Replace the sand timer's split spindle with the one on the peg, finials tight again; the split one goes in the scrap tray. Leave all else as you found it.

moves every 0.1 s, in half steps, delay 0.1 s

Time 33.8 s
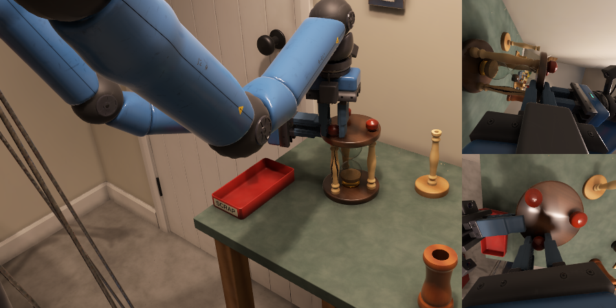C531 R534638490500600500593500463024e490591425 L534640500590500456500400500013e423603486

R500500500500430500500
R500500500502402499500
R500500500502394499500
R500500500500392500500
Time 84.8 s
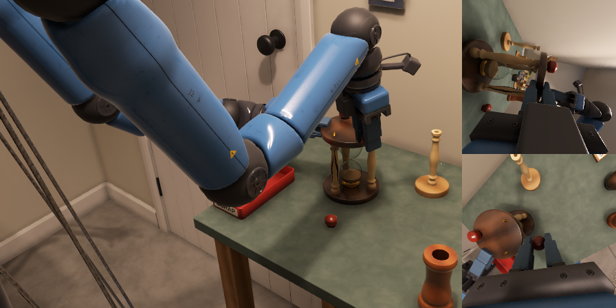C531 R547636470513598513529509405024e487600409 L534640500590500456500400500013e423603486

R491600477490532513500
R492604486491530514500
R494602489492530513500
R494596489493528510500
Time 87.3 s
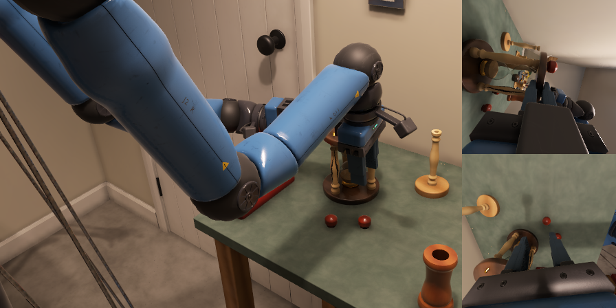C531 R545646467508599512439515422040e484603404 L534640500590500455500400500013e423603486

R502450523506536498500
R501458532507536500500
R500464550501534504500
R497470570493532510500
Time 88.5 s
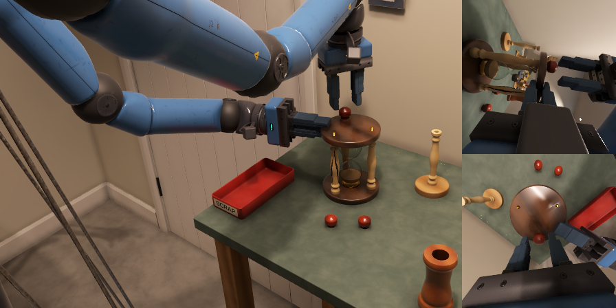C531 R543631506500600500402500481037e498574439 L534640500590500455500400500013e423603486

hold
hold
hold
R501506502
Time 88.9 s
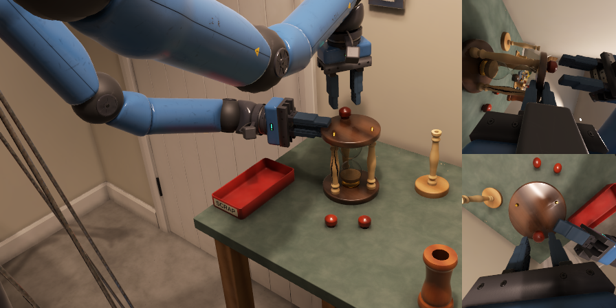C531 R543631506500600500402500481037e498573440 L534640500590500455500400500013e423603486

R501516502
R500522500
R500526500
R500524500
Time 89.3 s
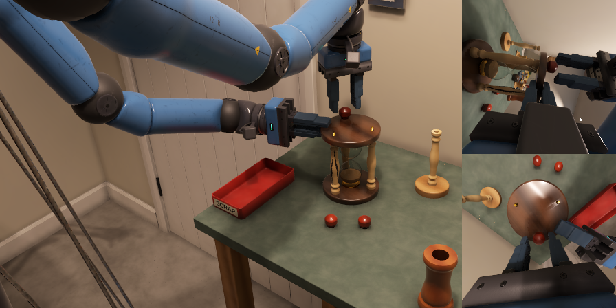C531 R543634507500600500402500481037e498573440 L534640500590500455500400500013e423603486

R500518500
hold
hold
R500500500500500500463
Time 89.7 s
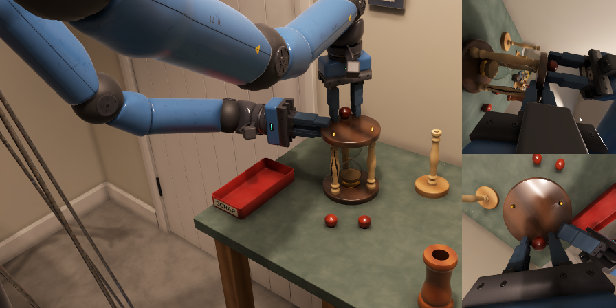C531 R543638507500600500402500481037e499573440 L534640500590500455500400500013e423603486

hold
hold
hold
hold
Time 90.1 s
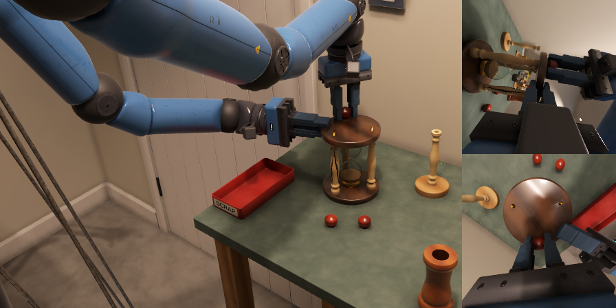C531 R543638507500600500402500481023e499573440 L534640500590500455500400500013e423603486

hold
R500500500500494500500
R500500500500460500500
R500500500500424500500
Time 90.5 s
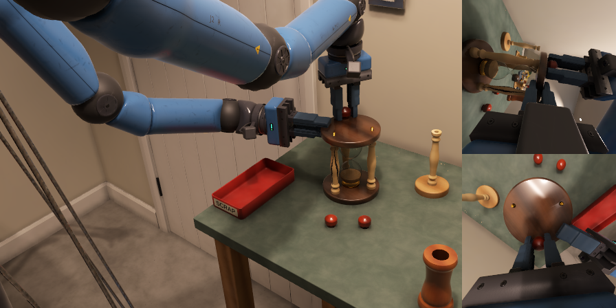C531 R543638507500600500403500476022e499573440 L534640500590500455500400500013e423603486

R500500500500410500500
R500498500500408500500
R500498500500406500500
R500498500500406500500
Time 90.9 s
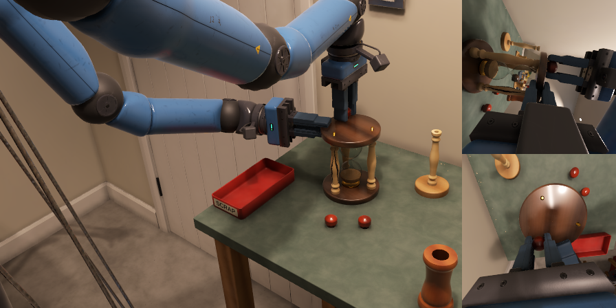C531 R543638507500600500440500420022e499573440 L534640500590500456500400500013e423603486

R500498500500408500500
R500498500500408500500
R500498500500406500500
R500498500500406500500
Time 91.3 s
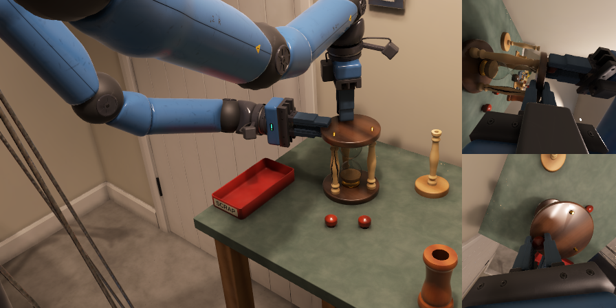C531 R543638507500600500508500400022e499573440 L534640500590500456500400500013e423603486

R500498500500408500500
R500498500500414500510
R500498500500448500508
R500498500500482500500
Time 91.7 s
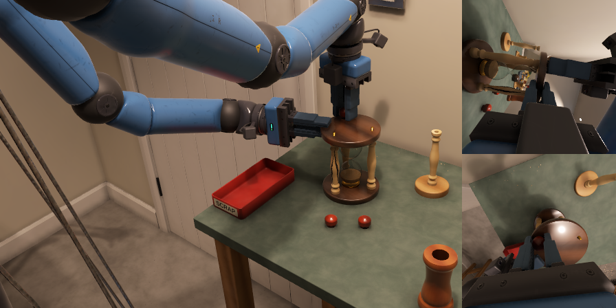C531 R543638507500600500567500425023e499572440 L534640500590500456500400500013e423603486

hold
R499500498500508500500
R499502498500548500500
R500502500500588500500
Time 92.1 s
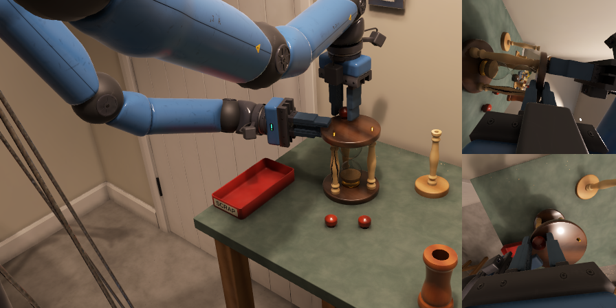C531 R543638507500600500564500423030e499572440 L534640500590500456500400500013e423603486

R500500500500604500500
R500498500500608500500
R500500500500608500500
R500500500500608500500
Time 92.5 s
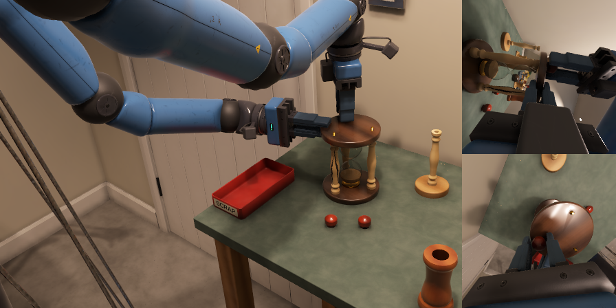C531 R543638507500600500489500401030e499573440 L534640500590500456500400500013e423603486

R500500500500608500500
R500500500500608500500
R499498498500608500500
R499498498500608500500
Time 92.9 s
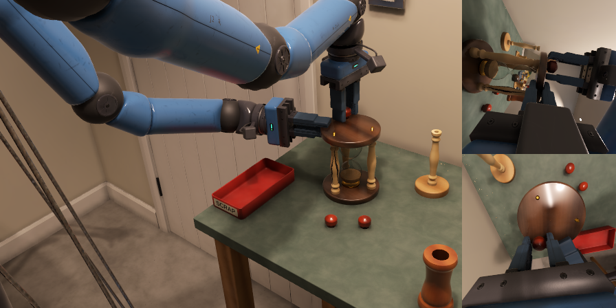C531 R543638507500600500419500441030e499573440 L534640500590500456500400500013e423603486

R500500500500608500500
R500500500500608500500
R498500501501608502500
R498500501501606502500
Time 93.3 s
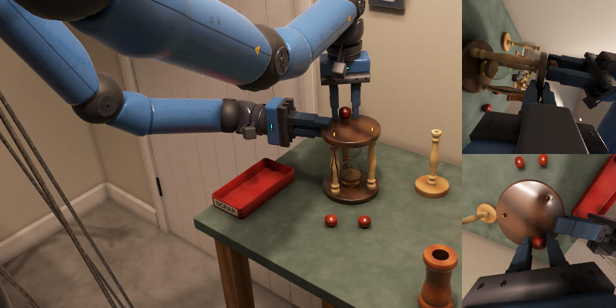C531 R543638507500600500402500520030e498573440 L534640500590500456500400500013e423603486

R500498500498608501500
R502498499498608501500
R500500500500608500500
R500500500500608500500
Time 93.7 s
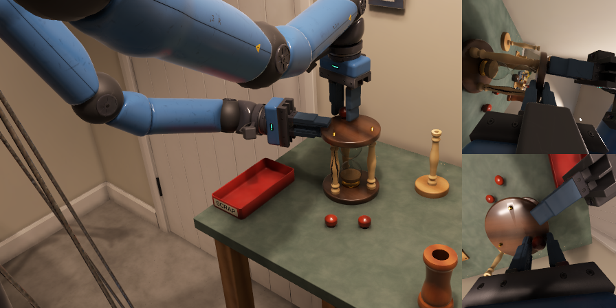C531 R543638507500600500449500586030e499572440 L534640500590500456500400500013e423603486

R500500500500608500500
R500500500500608500500
R500500500500608500500
R500498500500608500500
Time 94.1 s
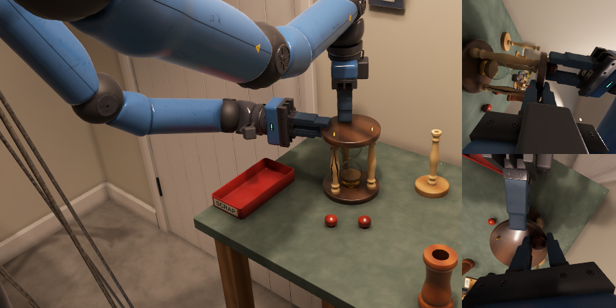C531 R543638507500600500529500596030e499572440 L534640500590500456500400500013e423603486

R500500500500608500500
R500500500500608500500
R500500500500608500500
R500498500500608500500
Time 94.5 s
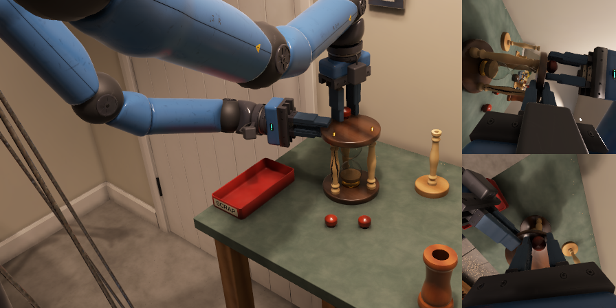C531 R543638507500600500590500543030e499572440 L534640500590500456500400500013e423603486

R499500498500608500500
R499500498500600500500
R500500500500562500500
hold
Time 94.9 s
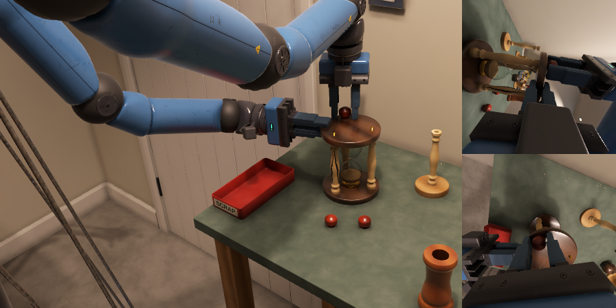C531 R543638507500600500595500469030e499573440 L534640500590500456500400500013e423603486

hold
R500498500500500500469
hold
hold
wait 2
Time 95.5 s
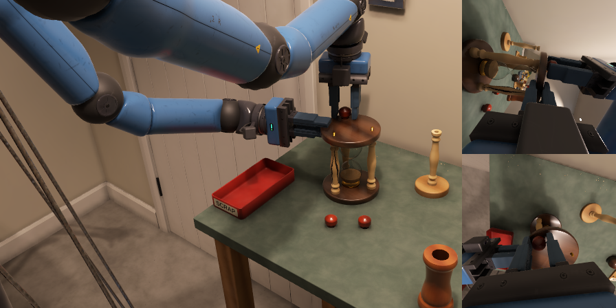C531 R543638507500600500594500465028e499573440 L534640500590500456500400500013e423603486

hold
R500500500500492500500
R500500500500454500500
R500500500500412500500
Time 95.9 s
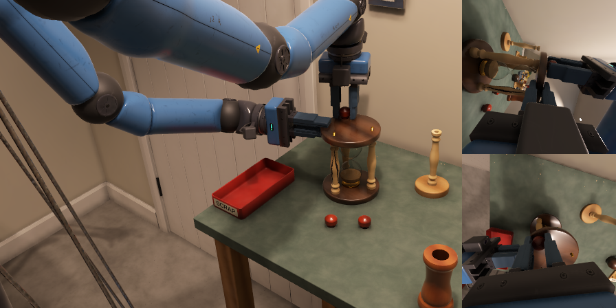C531 R543638507500600500594500467024e499573440 L534640500590500456500400500013e423603486

R500500500500394500500
R500500500500392500500
R500500500500392500500
R500500500500392500500
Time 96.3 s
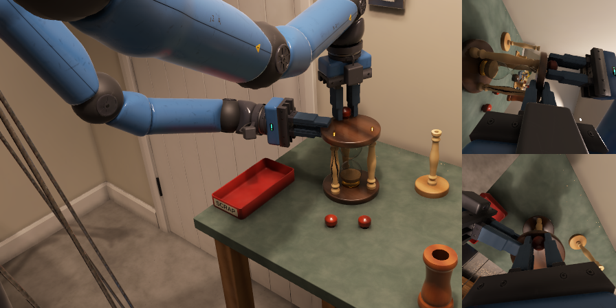C531 R543638507500600500592500540024e499572440 L534640500590500456500400500013e423603486

R500500500502392499500
R500500500502392499500
R500500500500392500500
R500500500500392500500
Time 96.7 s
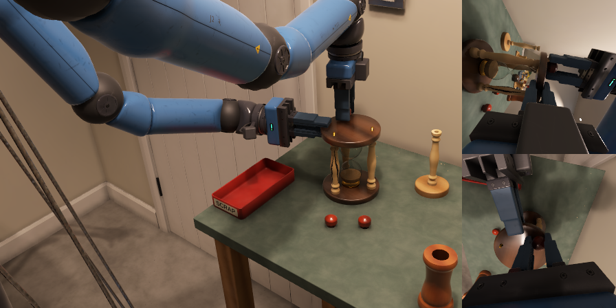C531 R543638507500600500532500595024e499573440 L534640500590500456500400500013e423603486

R500500500500392500500
R500500500500392500500
R500500500500392500500
R500500500500392500500
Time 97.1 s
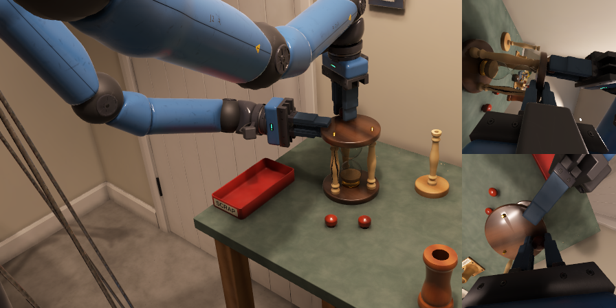C531 R543638507500600500452500588024e499572440 L534640500590500456500400500013e423603486

R500500500500392500500
R500500500500392500500
R500500500500392500500
R500500500500392500500
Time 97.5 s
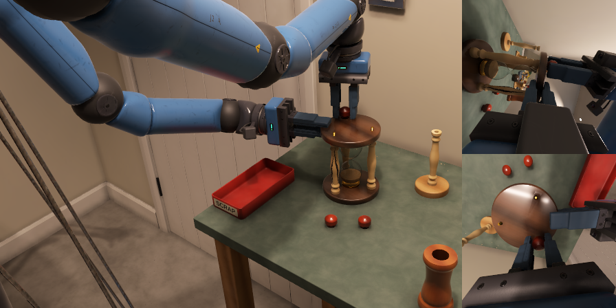C531 R543638507500600500403500523024e499572440 L534640500590500456500400500013e423603486

R500500500500392500500
R500500500500392500500
R500500500500392500500
R500500500500392500500
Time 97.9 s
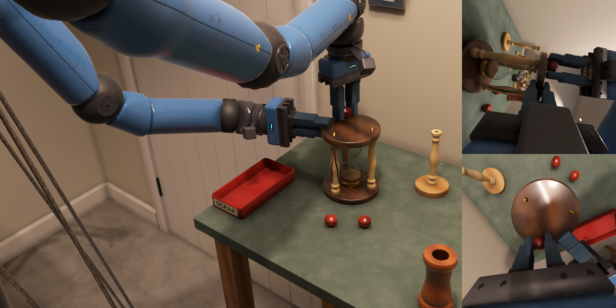C531 R543637507500600500417500444024e499572440 L534640500590500456500400500013e423603486

R500500500500392500500
R500500500500392500500
R500500500500392500500
R500500500500392500500
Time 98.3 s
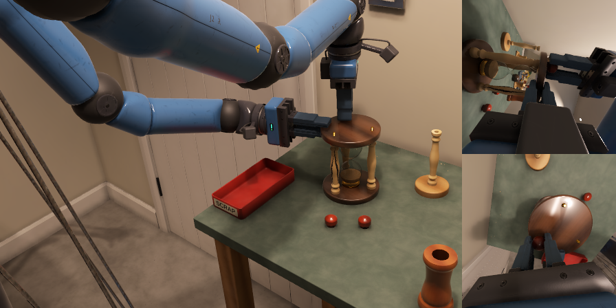C531 R543637507500600500486500401024e499573440 L534640500590500456500400500013e423603486

R500500500500390500500
R500500500500398500500
R500500500500438500500
R500500500500480500500
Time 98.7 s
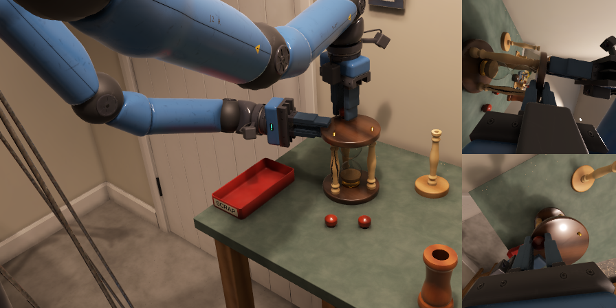C531 R543637507500600500562500422024e499573440 L534640500590500456500400500013e423603486

hold
hold
R500500500500500500510
R500500500500500500507
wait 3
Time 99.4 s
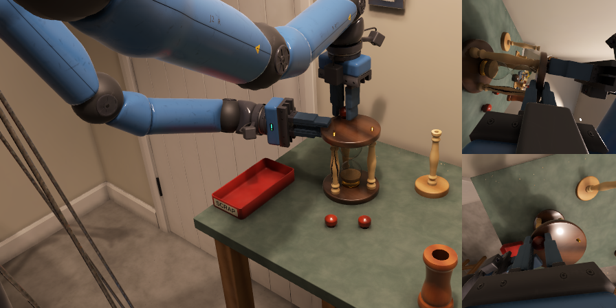C531 R543637507500600500569500428024e499573440 L534640500590500456500400500013e423603486

hold
R500500500500526500500
R500500500500570500500
R500500500500598500500
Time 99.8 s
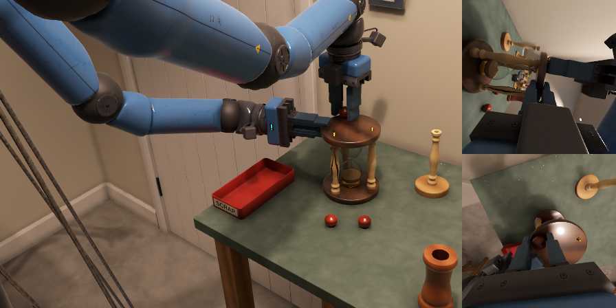C531 R543638507500600500563500422031e499573440 L534640500590500456500400500013e423603486

R500498500500606500500
R500498500500608500500
R500500500500608500500
R499500498500608500500
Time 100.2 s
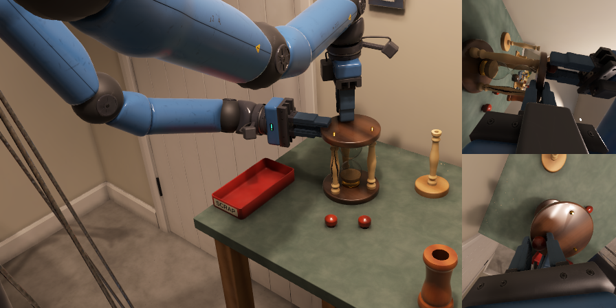C531 R543637507500600500489500401031e499572440 L534640500590500456500400500013e423603486

R499500498500608500500
R500500500500608500500
R500500500500608500500
R500498500500608500500
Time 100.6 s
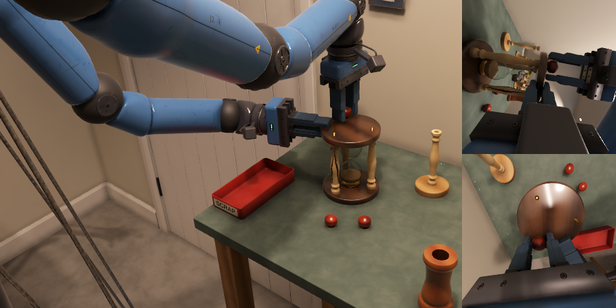C531 R543638507500600500419500441031e499573440 L534640500590500456500400500013e423603486

R500500500500608500500
R500500500500608500500
R500500500500606500500
R500498500500606500500
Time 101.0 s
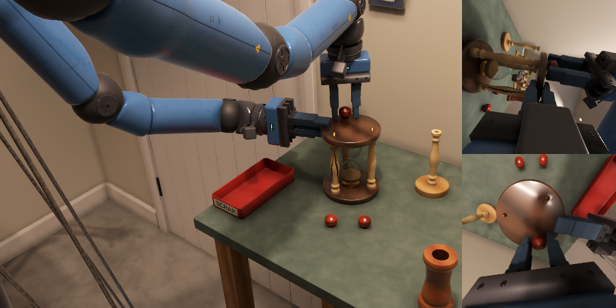C531 R543638507500600500402500520031e499573440 L534640500590500456500400500013e423603486

R500498500501608502500
R500500500501610502500
R499500498500608500500
R500500500500608500500
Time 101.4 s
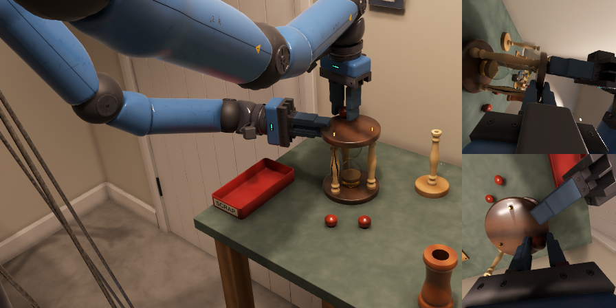C531 R543638507500600500449499586031e499573440 L534640500590500456500400500013e423603486

R498500501500608500500
R500498500500608500500
R500498500500608500500
R500500500500608500500
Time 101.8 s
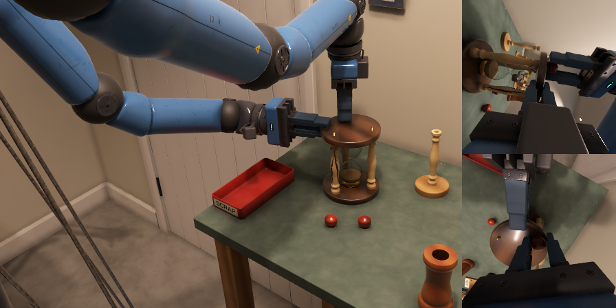C531 R543637507500600500529500596031e499573440 L534640500590500456500400500013e423603486

R500500500500608500500
R500500500500608500500
R500500500500608500500
R500500500500608500500
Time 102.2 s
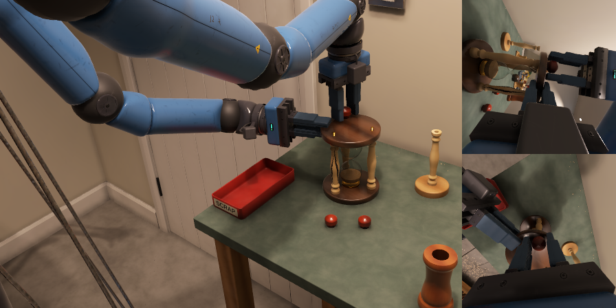C531 R543638507500600500591500542031e499573440 L534640500590500456500400500013e423603486

R499500498500608500500
R499498498500582500500
R500498500500538500500
hold
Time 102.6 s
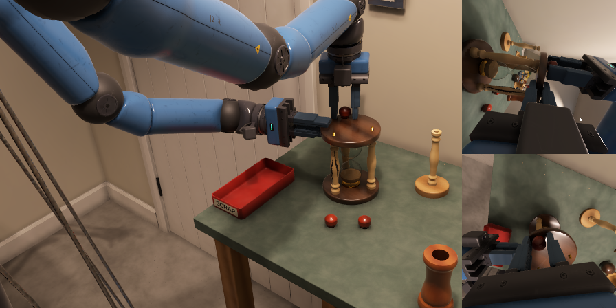C531 R543638507500600500595500469031e499573440 L534640500590500456500400500013e423603486

R500500500
R500500500500500500469
hold
hold
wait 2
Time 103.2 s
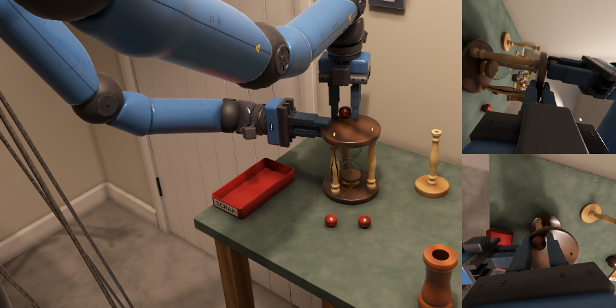C531 R543638507500600500594500465031e499572440 L534640500590500456500400500013e423603486

hold
R500500500500474500500
R500500500500430500500
R500500500500402500500
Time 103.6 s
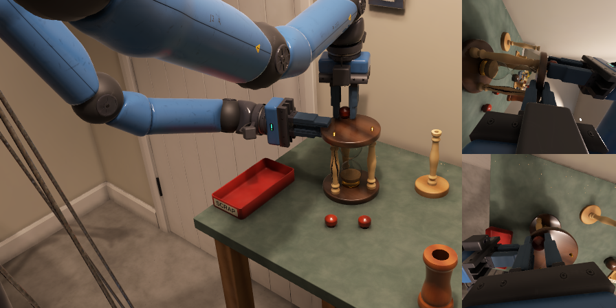C531 R543638507500600500596500473023e499572440 L534640500590500456500400500013e423603486

R500500500500394500500
R500500500500392500500
R500500500500392500500
R500500500500392500500
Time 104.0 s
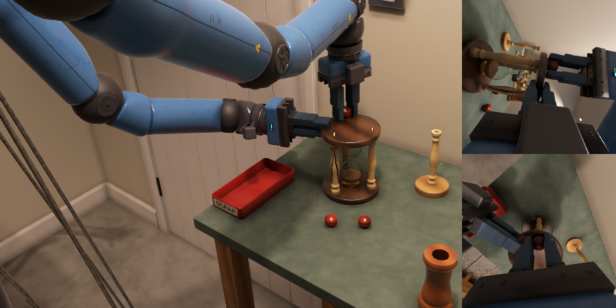C531 R543637507500600500587500549023e499572440 L534640500590500456500400500013e423603486

R500500500500392500500
R500500500500392500500
R500500500500392500500
R500500500500392500500
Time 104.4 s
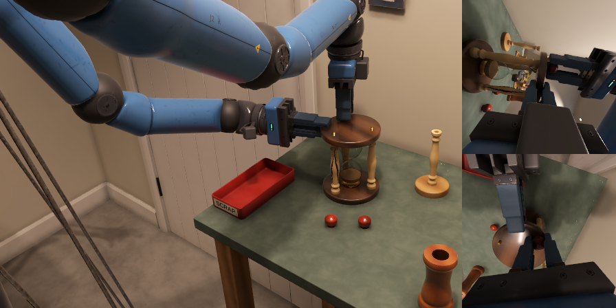C531 R543637507500600500522500597023e499573440 L534640500590500456500400500013e423603486

R500500500500392500500
R500500500500392500500
R500500500500392500500
R500500500500392500500
